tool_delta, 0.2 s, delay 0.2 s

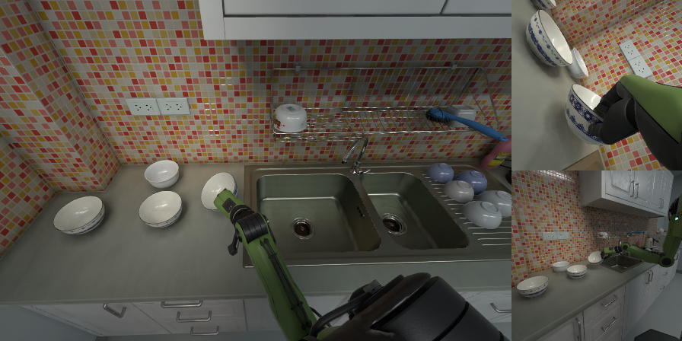R -94 594 460, 3 78 63, -76 -39 51, 0, tips 16 43 123, 21 56 126, 4 55 125, -12 59 121. Base. Head -29 43. Camera 702, 0 68 73, 100 0 0

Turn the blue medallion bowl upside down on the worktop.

R480491501491473479500t502530484i498476488m501490494r500495498 B500500500
